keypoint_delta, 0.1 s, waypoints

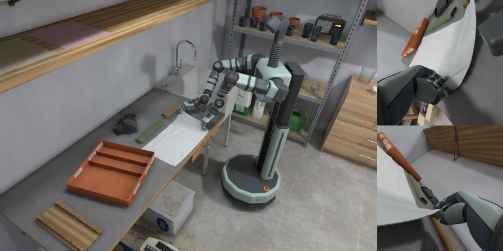R -23 1142 1590, -62 74 -24, -70 -67 -27, 0, tips 14 40 102, 18 45 105, 3 40 106, -11 38 102. L 157 1177 1467, 1 100 -3, 82 1 58, 13, tips 13 -29 103, 18 -54 104, 3 -56 104, -11 -59 102. Base. Camera 2039, 2 62 78, 100 -3 0

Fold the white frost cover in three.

R499501500501500500501500500t504528481i498481491m502488492r500500500 L498504499512499507493499494t499508502i500497502m500499501r500502500 B500500500
